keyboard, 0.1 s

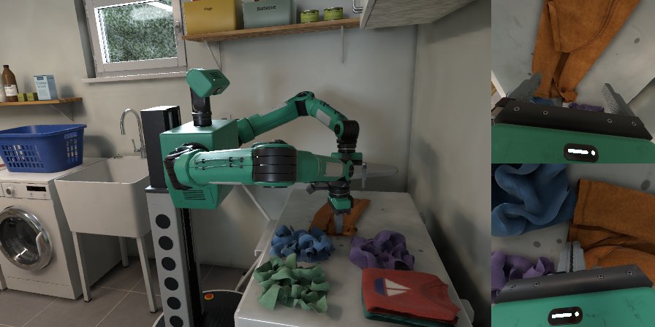R 280 527 1034, 0 100 0, -1 0 100, 2. L 356 433 1206, -6 97 -24, 96 -1 -29, 110. Base. Camera 551, -2 26 97, 100 6 0

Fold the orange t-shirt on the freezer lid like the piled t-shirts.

R> d2 r4 s1 z2
